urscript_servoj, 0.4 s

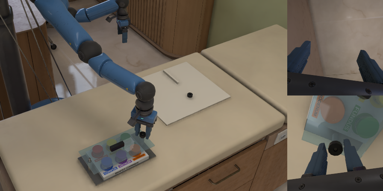R joints 62 59 34 0 -93 -112, 386 -786 860, 0 0 -100, -77 63 1, 35. L joints -18 22 93 0 -115 18, 529 67 816, 0 0 -100, 0 100 0, 94. Torso joints 598. Base. Camera 30 -1774 1925, 26 73 -63, 95 -30 4
servoj([1.0785, 1.0262, 0.5921, -0.0001, -1.6236, -1.9634]) # right
rq_move(160) # right
servoj([-0.3186, 0.3816, 1.6224, 0.0000, -2.0042, 0.3186]) # left
rq_move(0) # left
set_torso([0.598])
set_base([0.000, 0.000, 0.0000])

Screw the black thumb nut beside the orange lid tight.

servoj([1.0781, 1.0274, 0.5885, -0.0005, -1.6211, -1.9709]) # right
rq_move(209) # right
servoj([-0.3187, 0.3821, 1.6213, -0.0001, -2.0039, 0.3187]) # left
